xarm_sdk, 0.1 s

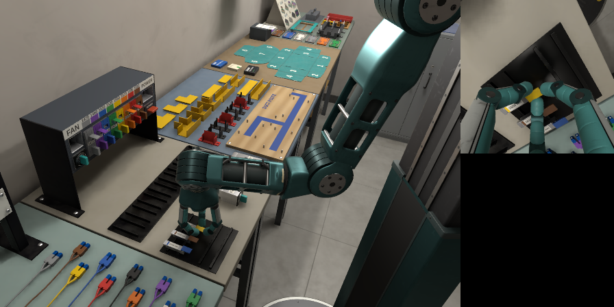R 395 -49 29, -6 3 -100, 4 100 3, 13, tips 0 -16 153, 12 7 153, -13 8 153. Base. Camera 395 551 684, -8 -81 -58, -100 4 7
arm.set_servo_cartesian([395.3, -49.2, 29.2, 178.4, -3.8, 177.8])
arm.set_gripper_position(77)
arm.move_thumb(0.0, -16.0, 152.6)
arm.move_index(11.9, 6.9, 152.6)
arm.move_middle(-13.2, 7.6, 152.7)
base.move(0.0, 0.0, 0.0)

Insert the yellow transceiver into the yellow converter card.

arm.set_servo_cartesian([395.3, -49.2, 41.6, 178.4, -3.8, 177.8])
arm.set_gripper_position(2)
arm.move_thumb(0.0, -10.0, 150.5)
arm.move_index(9.2, 5.1, 150.2)
arm.move_middle(-8.3, 4.2, 150.3)
